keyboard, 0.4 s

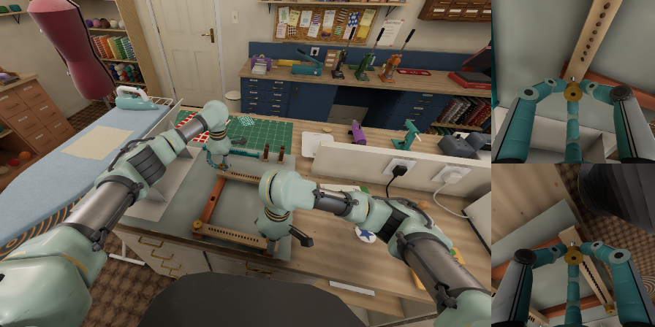R 74 552 243, 0 100 0, -95 0 -32, 23, tips 0 -19 146, 18 10 146, -17 10 147. L -97 552 546, 0 100 0, 61 0 -79, 23, tips 0 19 146, 16 -10 146, -17 -10 145. Base. Head 7 44. Camera 1542, 0 70 71, 100 0 0

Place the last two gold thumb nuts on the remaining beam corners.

R> q47 x15 L> f1 q39 x15
